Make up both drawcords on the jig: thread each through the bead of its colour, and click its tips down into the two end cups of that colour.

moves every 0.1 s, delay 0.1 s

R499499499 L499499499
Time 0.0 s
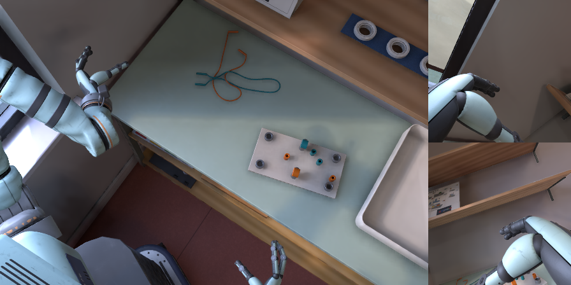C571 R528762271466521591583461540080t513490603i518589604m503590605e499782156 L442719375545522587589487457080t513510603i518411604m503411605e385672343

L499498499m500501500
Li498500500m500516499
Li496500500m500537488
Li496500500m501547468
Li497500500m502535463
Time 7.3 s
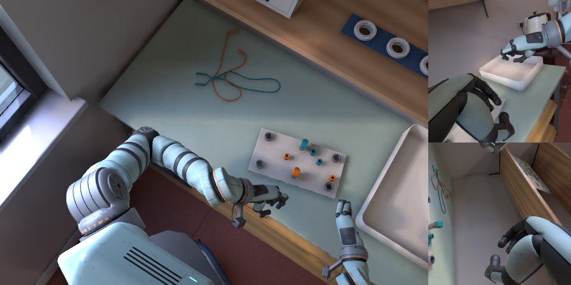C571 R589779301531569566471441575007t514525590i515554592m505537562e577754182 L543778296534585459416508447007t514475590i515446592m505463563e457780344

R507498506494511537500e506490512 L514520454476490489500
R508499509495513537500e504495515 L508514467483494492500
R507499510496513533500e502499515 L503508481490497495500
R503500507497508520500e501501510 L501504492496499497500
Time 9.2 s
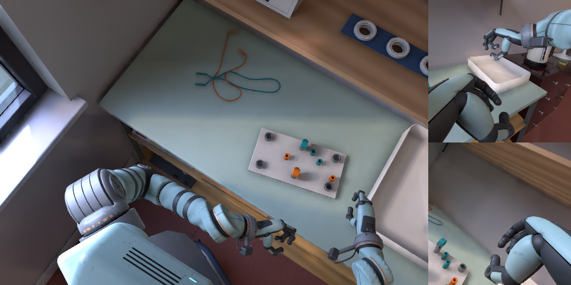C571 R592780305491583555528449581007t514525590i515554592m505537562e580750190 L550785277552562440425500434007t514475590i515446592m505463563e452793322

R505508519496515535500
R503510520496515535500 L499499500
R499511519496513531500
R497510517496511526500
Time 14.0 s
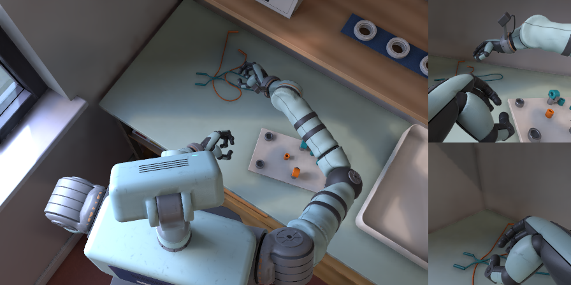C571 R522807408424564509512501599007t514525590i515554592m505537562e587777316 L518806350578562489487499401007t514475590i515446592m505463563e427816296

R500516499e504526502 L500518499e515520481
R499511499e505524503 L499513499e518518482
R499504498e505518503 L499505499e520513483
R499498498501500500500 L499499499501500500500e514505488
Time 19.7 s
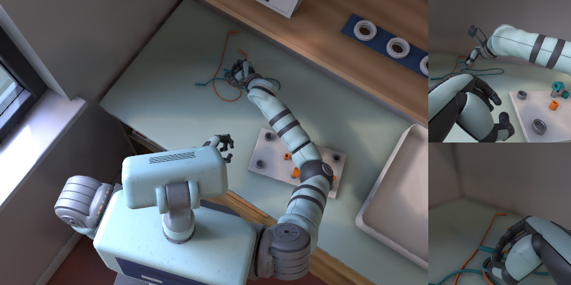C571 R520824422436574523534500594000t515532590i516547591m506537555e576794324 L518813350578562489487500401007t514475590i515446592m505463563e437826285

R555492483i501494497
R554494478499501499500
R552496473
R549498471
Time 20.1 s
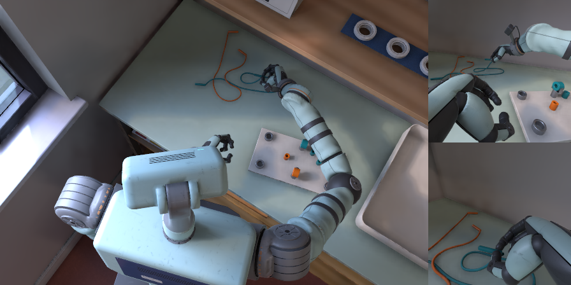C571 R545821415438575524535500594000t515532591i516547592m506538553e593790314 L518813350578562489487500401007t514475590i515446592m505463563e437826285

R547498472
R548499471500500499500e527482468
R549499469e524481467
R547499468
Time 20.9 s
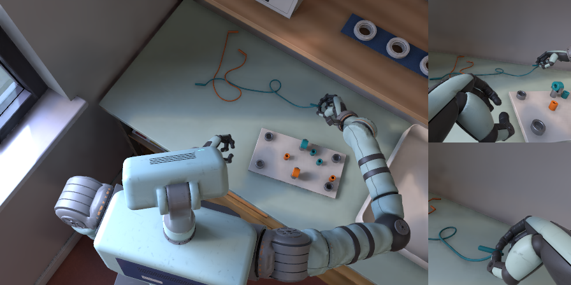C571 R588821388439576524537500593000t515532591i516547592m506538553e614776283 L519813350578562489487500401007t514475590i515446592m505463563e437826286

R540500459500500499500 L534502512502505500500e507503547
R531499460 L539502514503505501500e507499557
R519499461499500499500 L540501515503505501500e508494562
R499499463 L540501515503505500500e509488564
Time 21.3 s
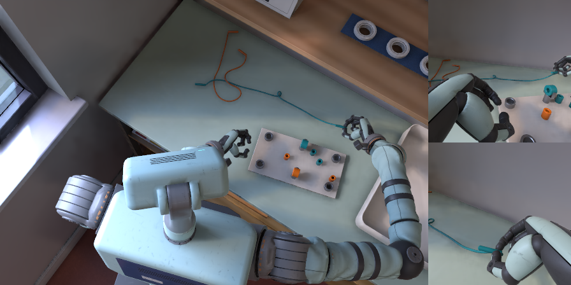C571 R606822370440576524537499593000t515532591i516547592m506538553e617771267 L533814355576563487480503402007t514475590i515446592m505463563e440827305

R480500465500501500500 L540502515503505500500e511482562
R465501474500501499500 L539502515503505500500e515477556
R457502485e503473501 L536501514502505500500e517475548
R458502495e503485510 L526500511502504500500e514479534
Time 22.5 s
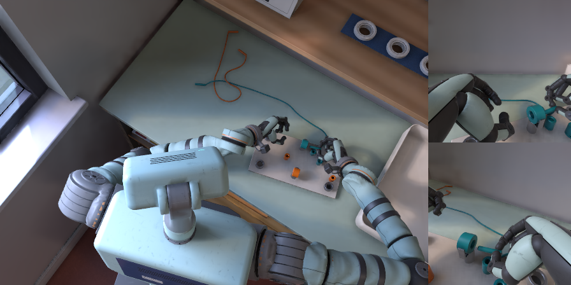C571 R584823356442577525538499592000t515531591i516546592m506538553e618762257 L559816365574565482469509405007t514475590i515446592m505463563e449814341

R496498499500502502500 L502500497
R493497500501504504500 L506503494500501501500
R490498501501503503500 L509505492
R489498502501502502500 L511506491
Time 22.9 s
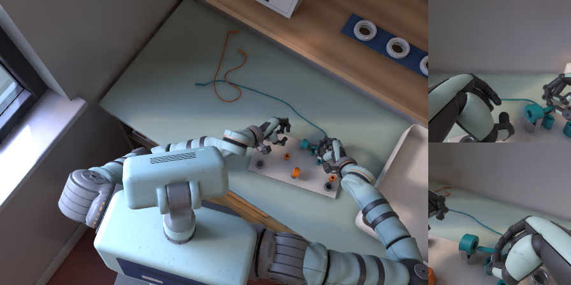C571 R583823356440575527541500591000t515531591i516546592m506537555e617765256 L561817364574565482469508405007t514475590i515446592m505463563e450813340

R488498503 L510506492e508498498
R488498503 L507504493e506496503
R490498503 L503501496
R492499502t500502499i500498499m500500501
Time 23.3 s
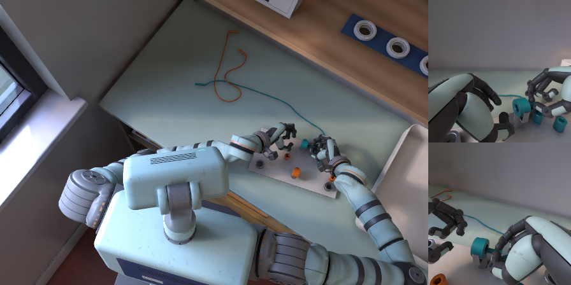C571 R578823358439574528543500590000t515531591i516546592m506537555e615771256 L565820361573565482469508405007t514475590i515446592m505463563e454813339

R494499500t500501500i500499500
Rt500499500i500501500m500500499
R499498499t500498500i500502500m500500499
Rt500497500i500502500
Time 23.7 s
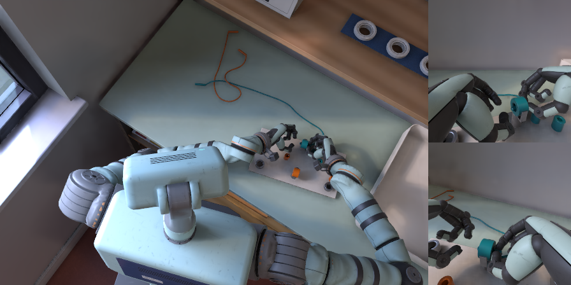C571 R576823358439574528543500590000t515531591i516547592m506537556e615774256 L566821360573565481469508405007t514475590i515446592m505463563e454813340

Rt500497500i500503500
Rt500496500i499505500m500500501
Rt500496500m500500504
Rt500496500m500500505
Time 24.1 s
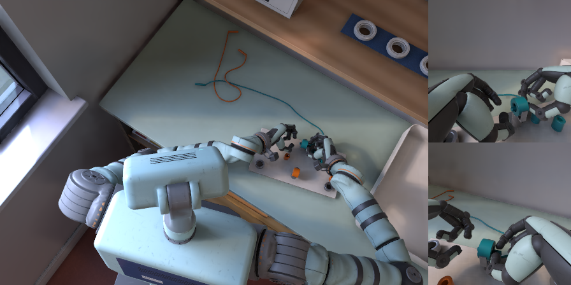C571 R576823358439574528543500590003t514528591i516550592m506537555e615774256 L566821360573565481469508405007t514475590i515446592m505463563e454813340

Rm500500505
Rt500499500m500500504
R501499498
R505500497
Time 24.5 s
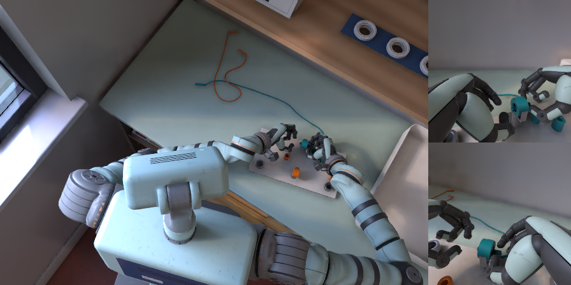C571 R576823358439574528543500591007t514525590i515553592m506537561e615774256 L566821360573565481469508405007t514475590i515446592m505463563e454813340

R507500497t500501500
R506500497
R504500498
hold
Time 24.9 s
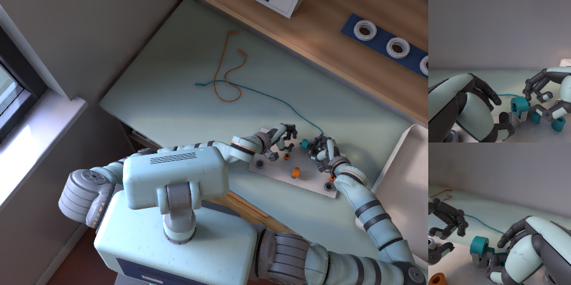C571 R579824357439574528542500591007t514525590i515553592m506537562e616771255 L566821360573565481469508405007t514475590i515446592m505463563e454813340

hold
Rt500502500i500497499
Rt500504500i500494500
hold
Rt500503500i500495500
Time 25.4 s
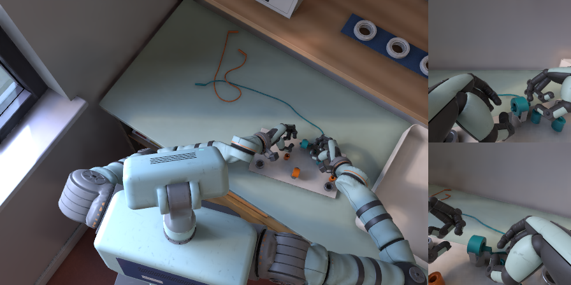C571 R580824357439574528543500590004t514527590i515551592m506537562e616770256 L566821360573565481469508405007t514475590i515446592m505463563e454813340

Rt500502500i501495499
Rt500502500i501495499
Rt500503500
Rt500504500
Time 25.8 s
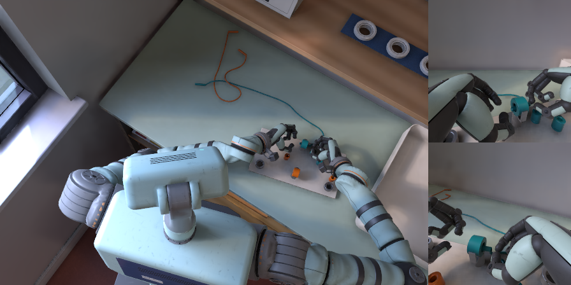C571 R580824357439574528543500590000t514530591i516544591m506537562e616770256 L566821360573565481469508405007t514475590i515446592m505463563e454813340

R498498499t500504500i500499500
R495498500t500505500
R493498501t500501499
R492498502t501502498i501497498m500500498
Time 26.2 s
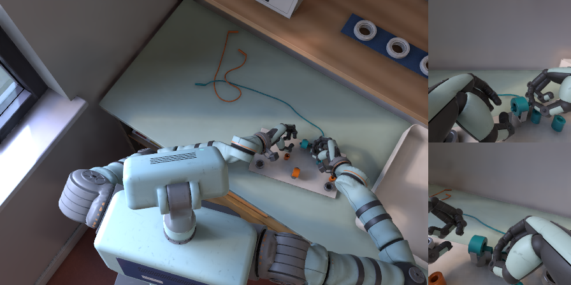C571 R579824357439574528543500591000t514534591i516543592m506537562e616771256 L566821360573565481469508405007t514475590i515446592m505463563e454813340

R492498502m500500497
Rt501504497i501495497
Rt501506497i501494497m500500497
Rm500500497
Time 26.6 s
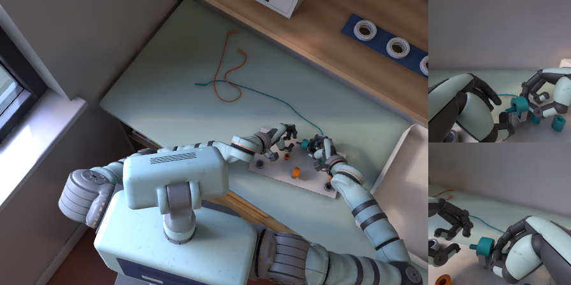C571 R577824358439574528543500590000t515534590i517542591m506537559e615774256 L566821360573565481469508405007t514475590i515446592m505463563e454813340

hold
Rm500500497
Rt501506497 L501499500499501497500
Rm500500498 L503501501498503493500
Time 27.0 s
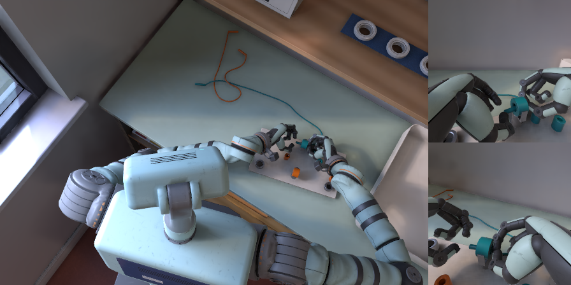C571 R577824358439574528543500590000t515534590i520541590m506537556e615774256 L566821360573566481469508405007t514475590i515446592m505463563e454813340

Rt501503498i497498499m500500498 L506503501497503490500
Rt501502499i497500500m500501499 L508506501497503489500
Rt500501499m500500501 L506505500498503492500
Rt501503498i500497498m500500502 L503503499
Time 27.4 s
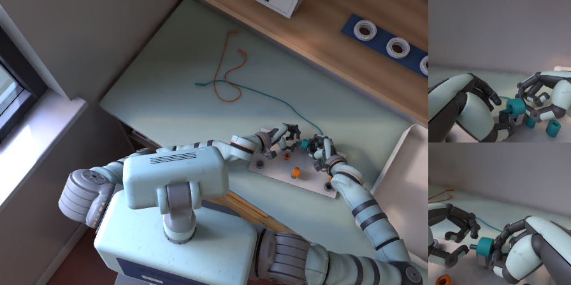C571 R577824358439574528543500590000t514534590i517542591m506537554e615774256 L569822361580555476466509407007t514475590i515446592m505463563e453813340

Rt501506497i500494496 L501501498
Rm500500499 L500500499
hold
Ri497495497m500501498 Li500501500
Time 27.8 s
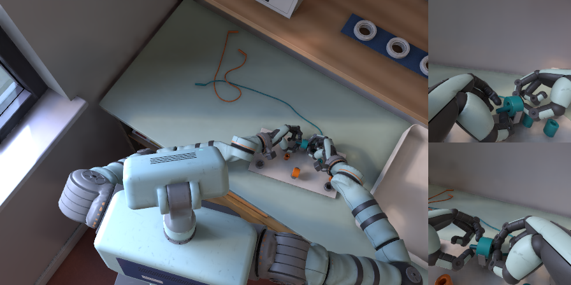C571 R577824358439574528543500590000t514534590i520541591m506537555e615774256 L570824361581552474465509407007t514475590i515446592m505463563e453813339

Ri497496498 Lt500496500i500505500
Ri497496498
Rt502506497m500500499 Li501505500
Rt501502499i497500500 Lt501498501i501505500
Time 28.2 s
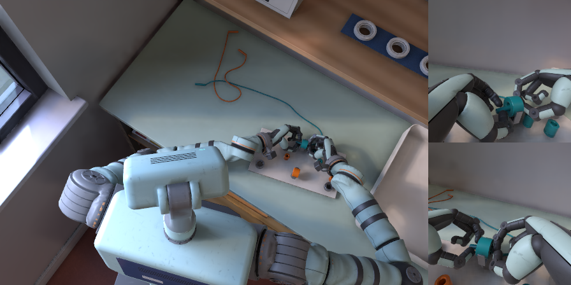C571 R577824358439574528543500590000t514534590i520540590m506538553e615774256 L570824361581552474465509407002t514472590i515450592m505464562e453813339

Ri497501500m500499501 Lt500498500i500505500
Rt501501499m500499503 Lt500497500i500505499
Rt501503498i500497498 Lt500500499i500502499
Rt501506497i500494496 Lt501498498i501503497m500500498
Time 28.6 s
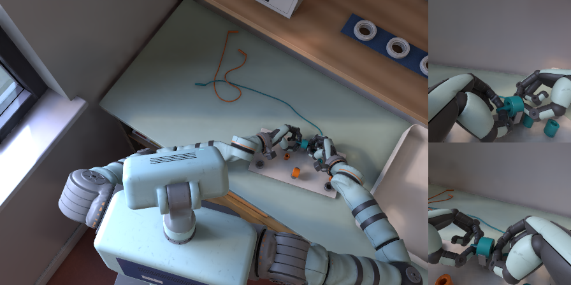C571 R577824358439574528543500591000t514534590i517543591m506537555e615774256 L570824361581552474465509407000t514470591i515454592m505464562e453813339

Rt502507497i501493496m500500499 Lt501495496i501505496m500500497
Rt501504498i500496498m500500498
Rt501502499i501499499m500500499 Lt500494498i501505498m500500497
Rt501497500i500505500m500499502
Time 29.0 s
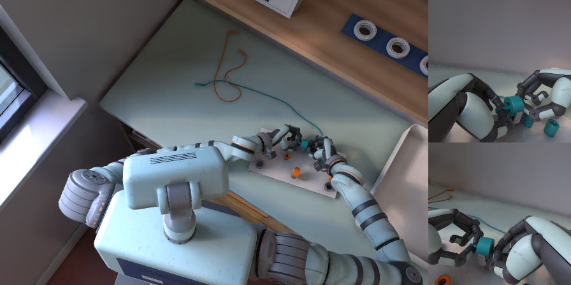C571 R577824358439574528543500590000t514534590i516542591m506537554e615774256 L570824361581552474465509407000t515470589i516455591m505463560e453813339

Rt501491501i499511501m500500505 Lm500500497
Rt501490502i499512501m500500505
Rt500493500i499508500m500500505
Ri499503500m500500504 Lm500500497
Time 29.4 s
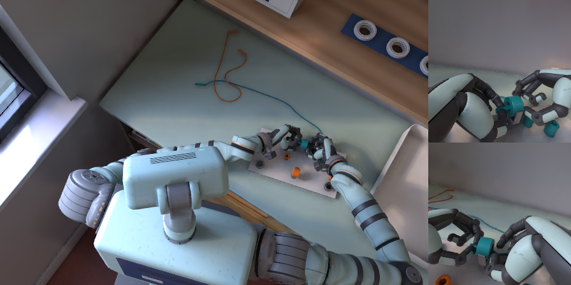C571 R577824358439574528543500591006t515526591i516553592m506537559e615774256 L570824361581552474465509407000t514470590i516455592m505463557e453813339

hold
Rt500501500
R499496499 L497498500
R499493499 L495498500m500499499
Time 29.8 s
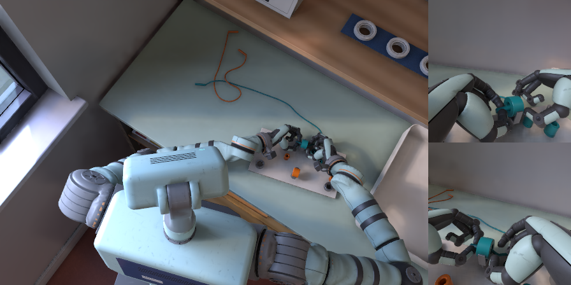C571 R577824358439574528543500590008t514525590i515554592m506536562e615774256 L570824361581552474465509407000t514470590i516455592m505463554e453813339

R498488499 L490498502
R498481499 L485497504500499501500
R496477500t500499500 L480490505501498503500e486499508
R491475502501499501500 L476483507503497507500
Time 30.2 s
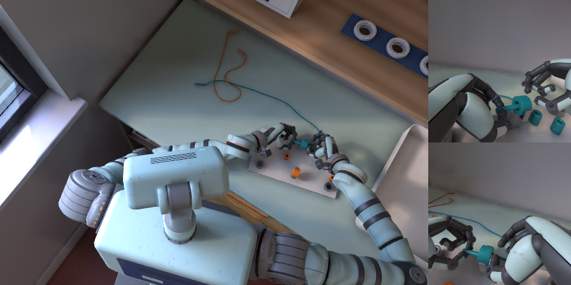C571 R577818358439574528543500590007t514526591i515554592m506536562e616770256 L565823362581554475466509407000t514469590i516455592m505462553e450814340

R484477503502498504500 L477478507504495510500
R477481505503496507500 L480475506505494511500
R473486506504495509500 L485478503504495510500e504495507
R472492505504494510500 L490484502503497507500e503493509
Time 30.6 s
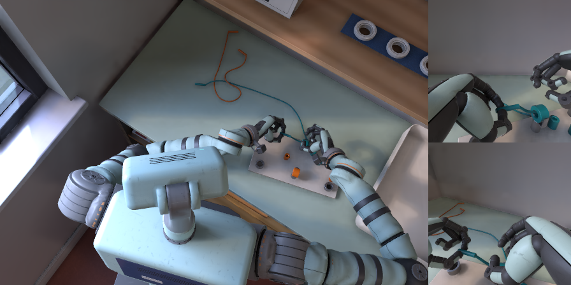C571 R569809360433569528539500592008t514525591i515554592m506536562e617768258 L556814365574566485471510405000t514470590i516455592m505462553e446813343

R476497504504495509500 L494491501502498504500e502495507
R483498503503496506500
R490498501 L499497499
hold
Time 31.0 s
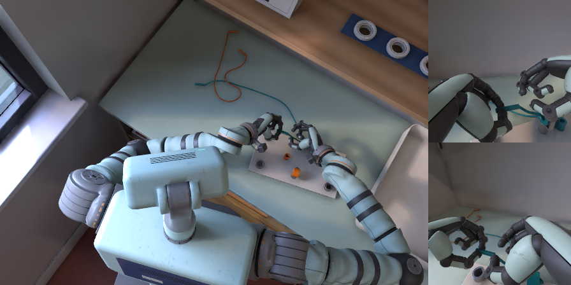C571 R560808362424559526532500595008t514525591i515554592m506536562e616773261 L554812366570570488473511404000t514470590i516455592m505462553e447811346

hold
R498498500500500501500
R495500502501501502500
R493502505501502503500
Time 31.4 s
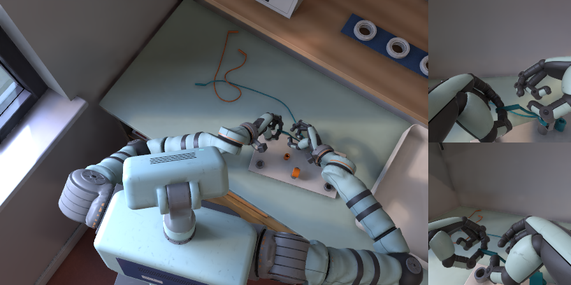C571 R559808362423558526532500595008t514525591i515554592m506536562e616773262 L554812366570570488473511404000t514470590i516455592m505462553e447811346

R493504505501502502500
R493505504501502502500
R495504502
R498503500t500502500i500497500
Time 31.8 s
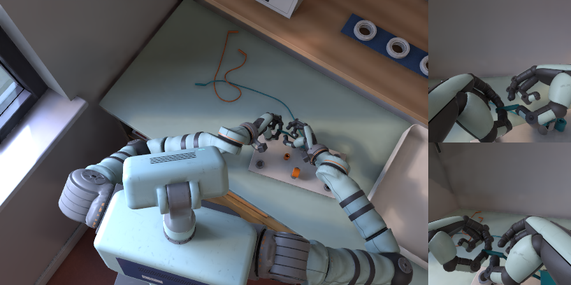C571 R556810365422555529535500594008t514525591i515554592m506536562e613781263 L554812366570570488473511404000t514470590i516455592m505462553e447811346

Rt500505500i500495500
R499500499i500495500
Ri501495500
Ri501495500 Lt502495497
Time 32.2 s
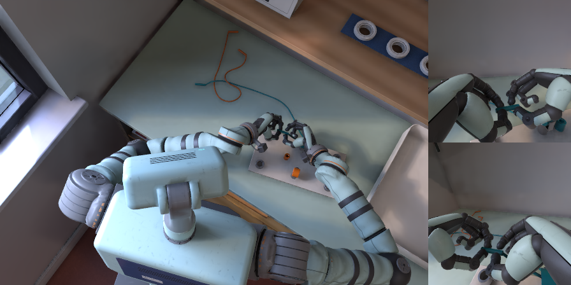C571 R556812365422555529535500594002t514529591i515550592m506536562e613782263 L554812366570570488473511404000t514470590i516455592m505462553e447811346

Rt500502500i501495500
Rt500503500i500499500
Rt500499500i500499499
Rt500502498i500496497m500500499
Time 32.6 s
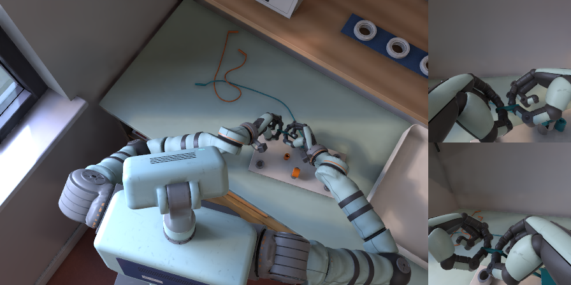C571 R556812365422555529535500594000t514530591i516547593m506536562e613782263 L554812366570570488473511404000t515470590i516455592m505462553e447811346

Rt501504497i501494496m500500497
Rt501505497i501494497 Lt501496498i501504498
Rt501505498i501494497m500500497 Lt500498499i500501499
Rm500500497 Lt500501500i500499500
